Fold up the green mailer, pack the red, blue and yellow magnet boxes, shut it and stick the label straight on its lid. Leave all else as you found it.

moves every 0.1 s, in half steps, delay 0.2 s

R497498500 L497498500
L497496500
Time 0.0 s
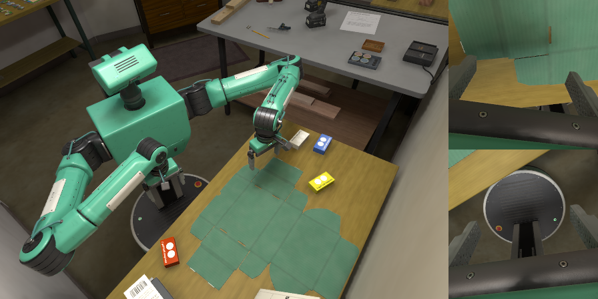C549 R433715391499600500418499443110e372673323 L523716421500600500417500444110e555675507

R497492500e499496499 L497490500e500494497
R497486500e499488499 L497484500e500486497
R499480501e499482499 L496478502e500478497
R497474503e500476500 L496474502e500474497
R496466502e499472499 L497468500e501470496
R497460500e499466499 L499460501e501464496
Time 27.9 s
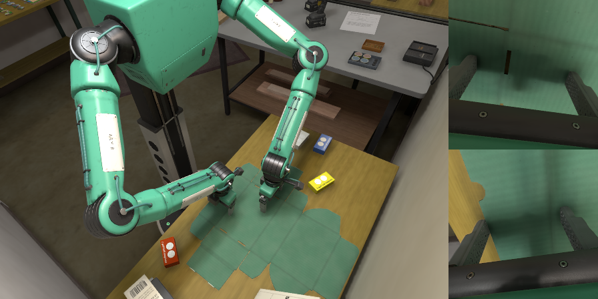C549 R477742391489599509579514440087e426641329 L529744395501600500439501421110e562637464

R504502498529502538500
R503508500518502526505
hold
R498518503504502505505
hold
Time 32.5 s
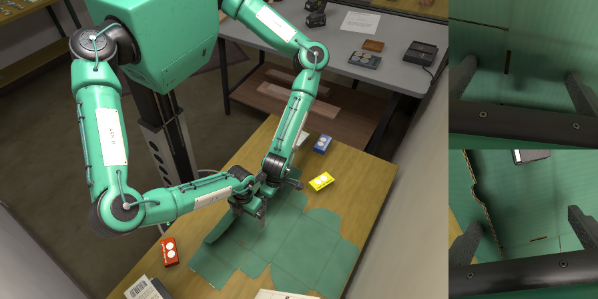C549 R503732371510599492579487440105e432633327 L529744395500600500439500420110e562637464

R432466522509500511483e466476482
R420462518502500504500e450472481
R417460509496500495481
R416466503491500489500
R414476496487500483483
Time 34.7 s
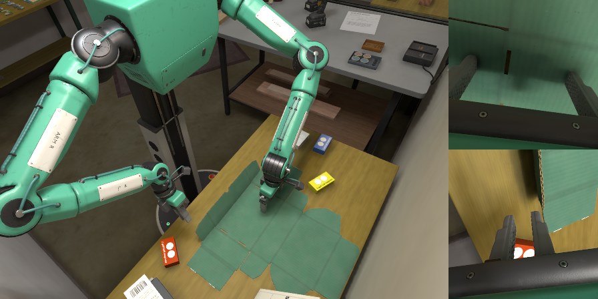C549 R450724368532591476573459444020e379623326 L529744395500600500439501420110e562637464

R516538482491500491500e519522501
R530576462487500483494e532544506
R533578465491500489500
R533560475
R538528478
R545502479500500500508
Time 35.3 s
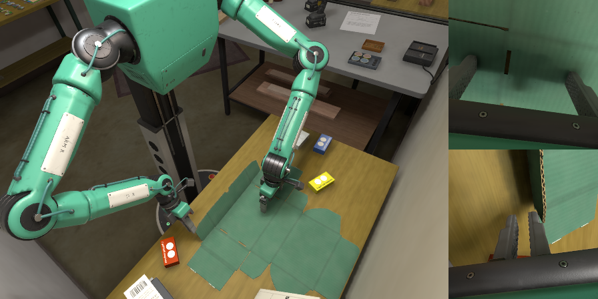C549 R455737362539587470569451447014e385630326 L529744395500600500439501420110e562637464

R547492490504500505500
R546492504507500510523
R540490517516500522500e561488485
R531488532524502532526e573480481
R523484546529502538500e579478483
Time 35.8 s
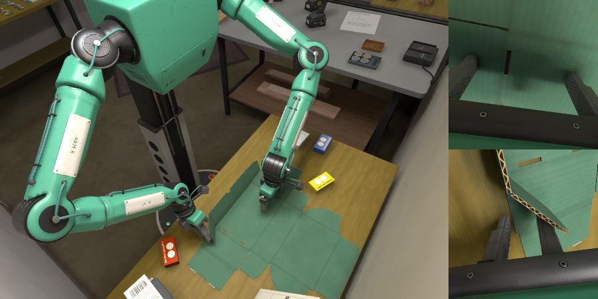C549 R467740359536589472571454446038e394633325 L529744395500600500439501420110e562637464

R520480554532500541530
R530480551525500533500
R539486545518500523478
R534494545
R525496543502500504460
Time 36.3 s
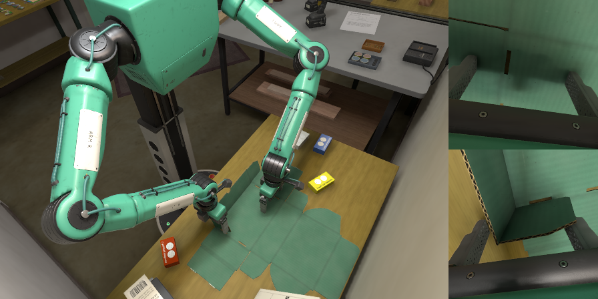C549 R474736370505600496579493439088e414628322 L529744395500600500439501420110e562637464

R512498531502500501468
R507500515500500500469
R503500507
R503500507
hold
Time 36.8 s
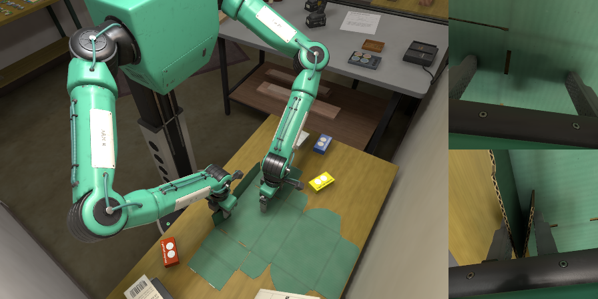C549 R480735378500600500579500439025e424631324 L529744395500600500439501420110e562637464

R500496503500500500525
R504480498e504486495
R509462491500502500540e503472490
R520442480500508500500
R528430466500520500500
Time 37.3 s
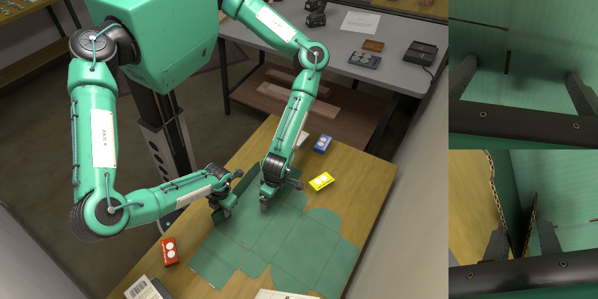C549 R481733379500600500579500439041e424630324 L529744395500600500439501420110e562637464

R536434447500540500500
R540452435502556501508
R538476434503562500500
R533494438503564500510e491498499
R530510445504566498500e497504500
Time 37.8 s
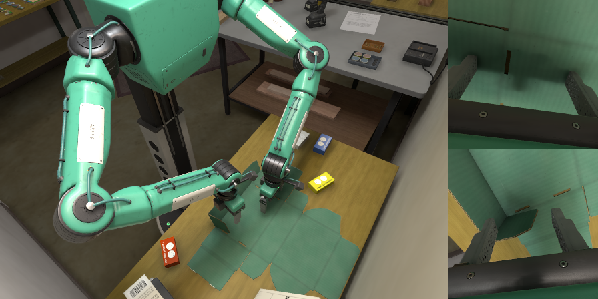C549 R489718367500600500559500419068e421621320 L529744395500600500440500420110e562637464

R529518447504566498510
R528522448504564498500
R526524450504564498510
R525526449504564498500
R524534450503564500506e513520509
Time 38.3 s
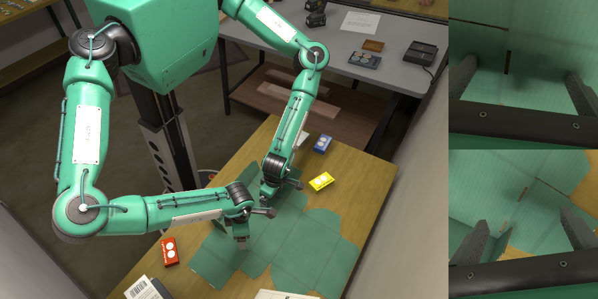C549 R497720351501600504500504400088e419623320 L529744395500600500440500420110e562637464

R521556461502556501500
R512576474499546502500
R505574486499532502500
R502562494500518500500
R501542498498508499500
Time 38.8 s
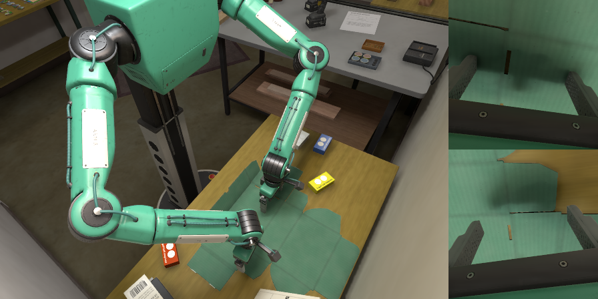C549 R503734339503600505446506416103e423631324 L529744395500600500440500420110e562637464

R500522503
R502508501
R499502502
hold
R499500502500500500503
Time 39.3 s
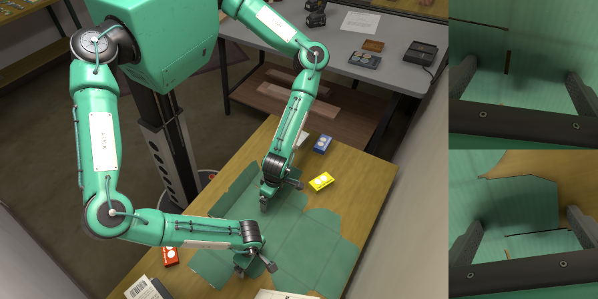C549 R503744338503600504439505421103e425637327 L529744395500600500440500420110e562637464

R499500502500500500503
R500500503
R506500512
R509498521e516500502
R511498523
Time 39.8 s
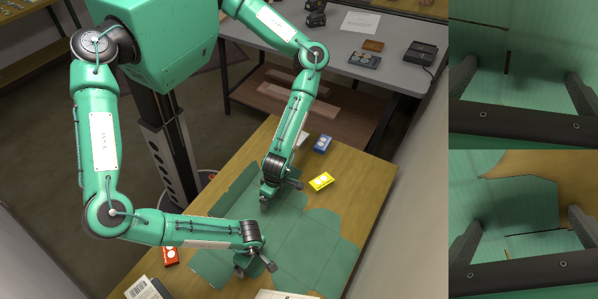C549 R503744338503600504439505421106e425637327 L529744395500600500440500420110e562637464

R509498514
R509494509504500498500
R507488507505500496500
R507478507511500491500
R509472509518500486500
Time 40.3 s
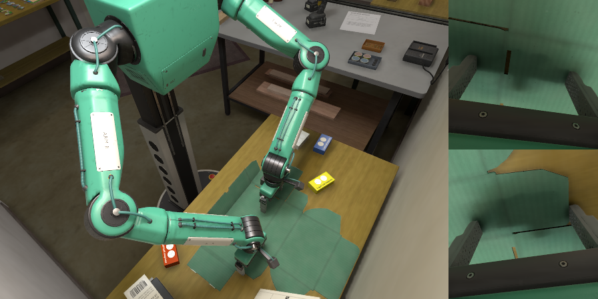C549 R504744341503600504439505421108e427637327 L529744395500600500440501420110e562637464

R507466510522498484497
R509462514523498482500
R513458517524500480500
R515454521527500480500
R520456527523500482500
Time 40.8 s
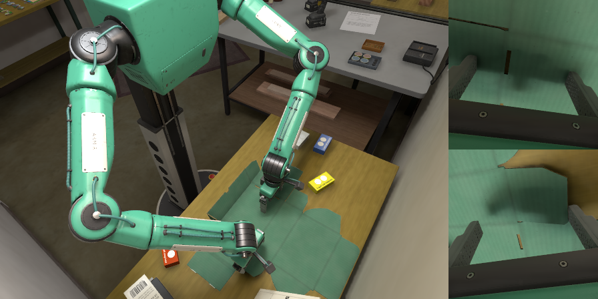C549 R505737341513597518441522423107e418635325 L529744395500600500440501420110e562637464

R525464533517500487479
R527474537511498491500
R533490544507498493473e518506503
R534508545e525512506
R534524545505500496480
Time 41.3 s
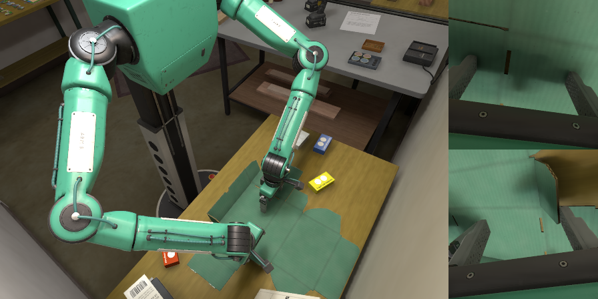C549 R508725345524592531444539427086e413632324 L529744395501600500440501420110e562637464

R529542538
R526552532502500497497
R517560520
R516544522
R508534516
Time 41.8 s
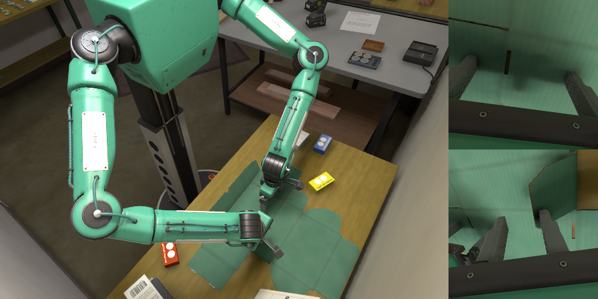C549 R516731355525591533444542428040e421637326 L529744395501600500440500420110e562637464

R504522508
R496494499496500502500
R484466491491500506505
R473440483486500509500e486452472
R462424477483500513516e481440469
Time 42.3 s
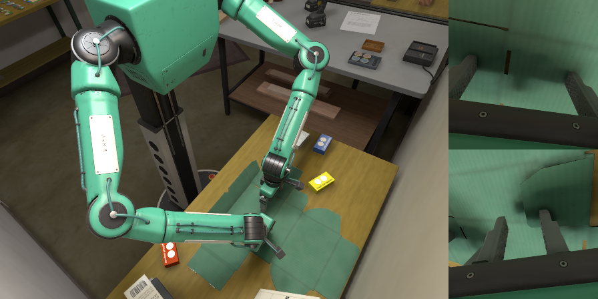C549 R518738358525591533444541428040e424641329 L529744395500600500440500420110e562637464

R451420472480500517500e477438471
R441430469477500518517
R430462464480500517500
R418496460484500515517 L499514504
R413516456486500512500 L499500504
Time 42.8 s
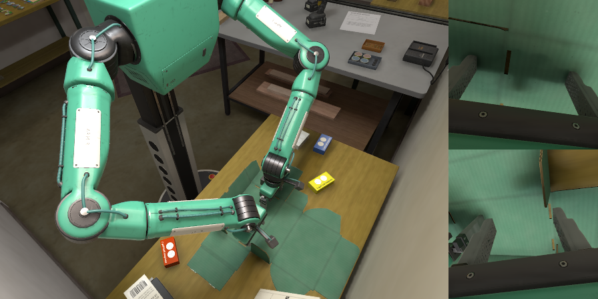C549 R506719351513598516440521422078e417626321 L529744395500600500440500420110e562637464

R415526458487500511513 L505484504e510486503
R421538465489500509500e463494500 L532472504496502502500e522476511
R431554472490500507500e478504504 L561472505495500504495e528476526
R457574484494500505500e501524508 L580484506495500504500
R484586495 L584498504495500504500
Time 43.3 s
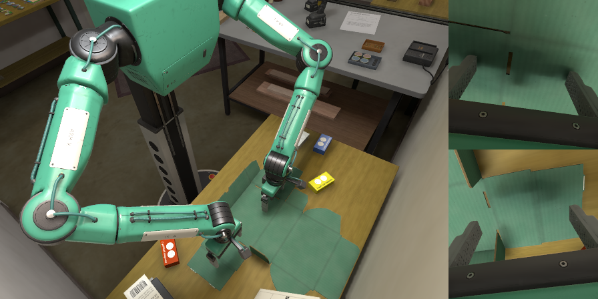C549 R483724339502600503439504421109e403622320 L532741394500600499439499421110e565634465

R497576500 L559514501
R500556500 L526526502499500502500
R499536502 L503524502
R498520503 L498516503
R498518503 L499508502498500499500
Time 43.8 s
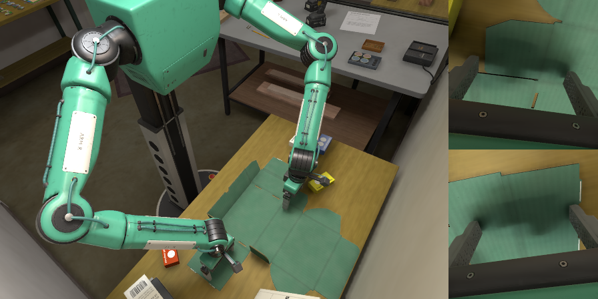C549 R478744337500600501439500421109e406631323 L549742395497600496439495421105e568634471

R498518503499500502500
hold
hold
L496502495
L491498489
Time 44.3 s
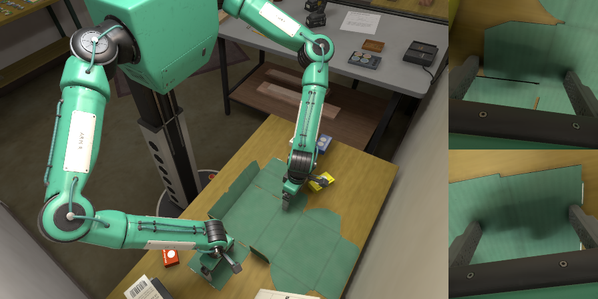C549 R478744337501600500439501421108e406631323 L548744395498600496439496421105e567635471

L489498485
L493498490
R498518503 L493494492496500502500
L493488492494500505500
L493478492487502511500
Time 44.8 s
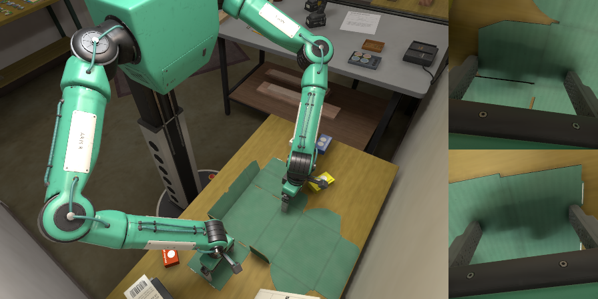C549 R478744337500600501439501421108e406631323 L547744394498600497439496421106e566636469

L493470492482502514500e522490534
L491466491478500516500e523490539
L491462489477500518500e523494546
L488456486473500520500e522498548
L484452481473500520500
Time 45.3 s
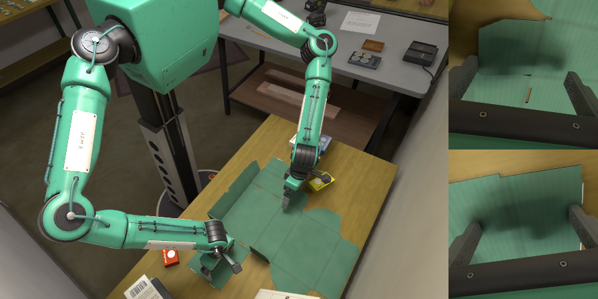C549 R478744337500600501439501421108e406631323 L547738393489598486440482422107e571634477

L480454476477502518500
L475462470483502513478
L472474467490500507500
L468484462491500506460
L467506461
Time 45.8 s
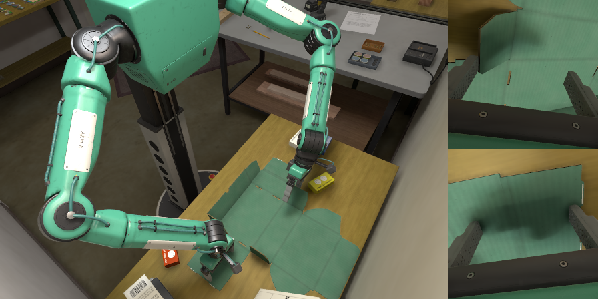C549 R478744337500600500439501421108e406631323 L545727391476592469444461427099e576632487

L467522461498502503481
L469540465
L472550467499500502497e467532464
L482558480e468534469
L486544482e472530477
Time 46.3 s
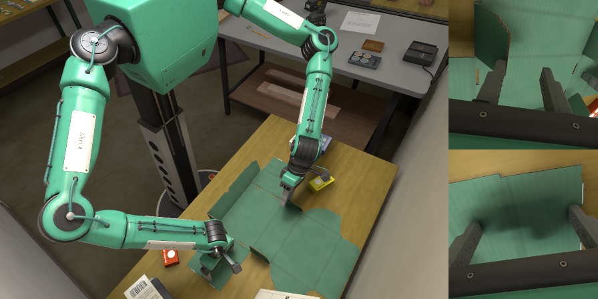C549 R478744337501600500439501421108e406631323 L538725381475591467444458428043e571635478

L490534490e477524484
L492522494e484514491
L499500504501500498500e500496497
L504476515505500496504
L513448527514500495500
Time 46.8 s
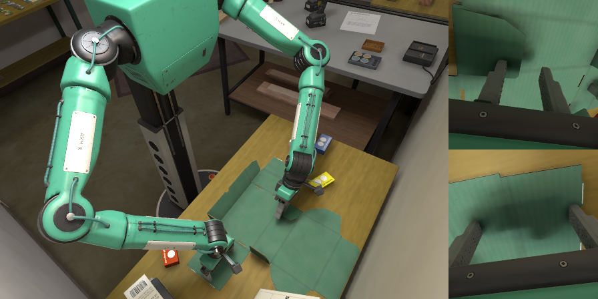C549 R478744337500600501439501421108e406631323 L534737376474591467445458428040e565642473

L521430532524502495515
L534430527540504499500
L546442521552506506507
L555472516552508513500
L562502513549508518503
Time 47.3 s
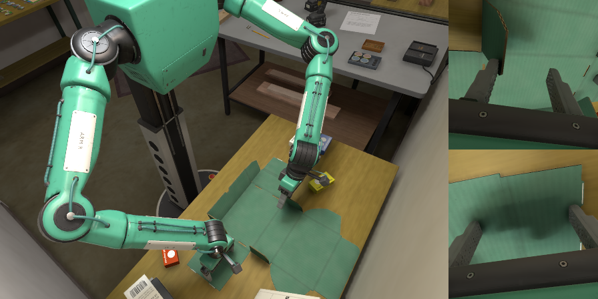C549 R478744337500600500439501421108e406631323 L537726382478595480443470424059e570630471

L555512510540506517500
L540512509528506513500
L522508506515504506500
L508502503
hold
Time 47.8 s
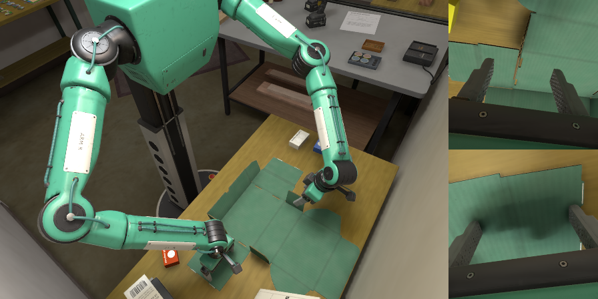C549 R478744337500600501439501421108e406631323 L553723385465590525439498421070e558632454

L500500503500500500500
hold
hold
hold
L502500501
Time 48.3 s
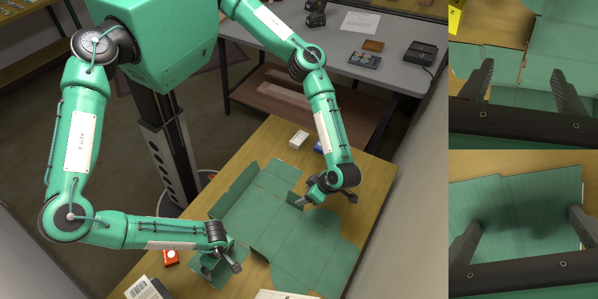C549 R478744337500600501439501421108e406631323 L554723386464589527439500421070e556633452

hold
L502500501
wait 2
L496508505500500500497
L490520507500500500489
L485534511
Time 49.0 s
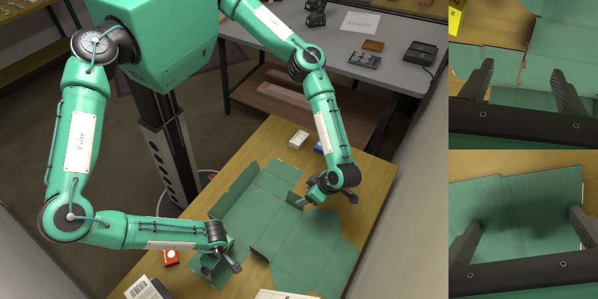C549 R478744337500600501439501421108e406631323 L554723386464589527439500421070e555633452

L482540511500500500485
L483534510e483516493
L488524506500500500465e486508492
L493512500
L495504496
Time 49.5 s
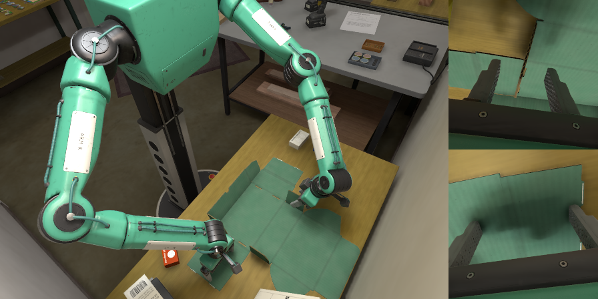C549 R478744337500600501439501421108e406631323 L550732388464589528439500421055e553637452

L497498498
L498498499500500500480
hold
L500500503
hold
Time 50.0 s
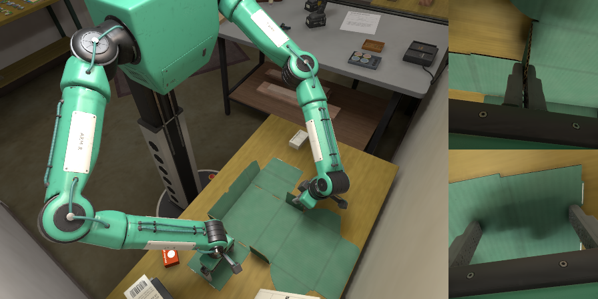C549 R478744337500600501439501421108e406631323 L549733387464589527439500421002e551638451

hold
L500500503
L500500500500500497500
L499498502496500492500
L496494505491500486500
L494492508485500479500
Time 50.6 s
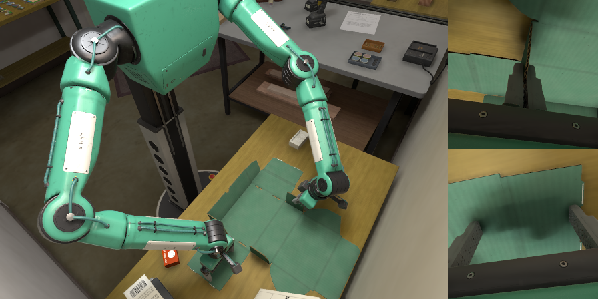C549 R478744337500600501439501421108e406631323 L549733387464589527439499421002e551638451

L490490510480500473500
L487490515473500466500
L484490518468500459500e550446536
L479492522466500455500e534448517
L477494525465502453500e519466509
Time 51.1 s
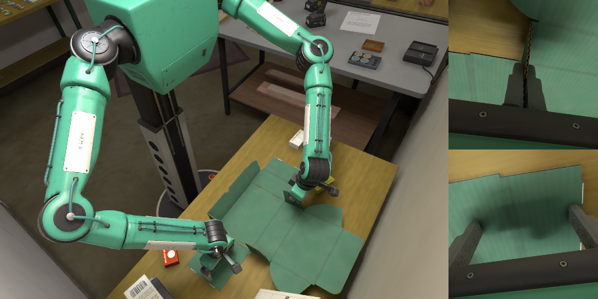C549 R478744337500600501439501421108e406631323 L546731389486598511439500421002e565630462

L477500525466502451500
L475504524466500451500
L476508522465500453500e484554508
L480510520471502459500e478572516
L490506510485500479500e486544512
